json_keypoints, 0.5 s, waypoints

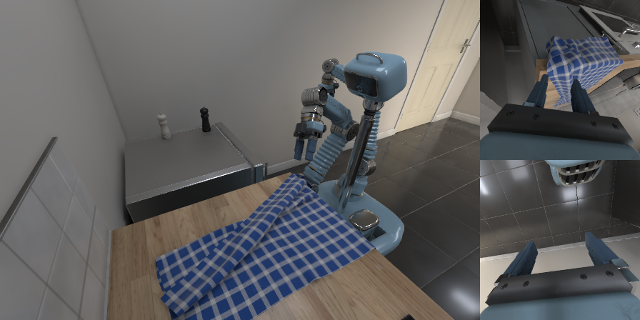R 425 -204 930, 0 0 -100, 0 100 0, 94. L -64 341 976, -45 46 -77, -89 -12 44, 45. Camera -575 806 1405, 77 -33 -55, -41 -91 -4
{"right": {"points": [425.2, -203.7, 1050.4, 424.9, -260.5, 930.3, 425.0, -146.5, 930.5]}, "left": {"points": [-10.5, 286.6, 1068.4, -93.3, 337.4, 990.7, -35.2, 345.6, 961.7]}}

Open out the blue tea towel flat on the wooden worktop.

{"right": {"points": [424.8, -202.4, 1050.8, 424.6, -259.3, 930.8, 424.7, -145.3, 930.8]}, "left": {"points": [-81.2, 376.2, 1085.3, -167.1, 423.3, 1003.6, -87.6, 445.9, 978.7]}}
